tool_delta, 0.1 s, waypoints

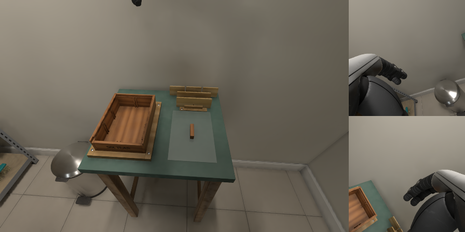R -72 43 344, 0 100 1, -30 -1 95, 73, tips 15 3 124, 21 90 126, 4 92 125. L -448 9 90, 0 100 0, 35 0 -94, 96, tips 15 12 123, 21 -106 124, 4 -106 125. Base. Head -20 46. Camera 480, 0 71 70, 100 0 0

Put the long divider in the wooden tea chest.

R460534560498500508471t500517500i500486500m500484500 L501501499500500500500 B500500500 E504499
